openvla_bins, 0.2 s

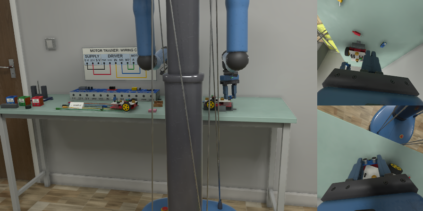R 400 -50 1683, 6 99 15, -95 10 -30, 41. L 163 -135 1847, 53 83 15, 19 -29 94, 4. Base. Camera 1270, -3 -97 -24

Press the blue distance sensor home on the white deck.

128 122 134 130 100 122 84 160 138 110 124 104 119 19 128 128 128
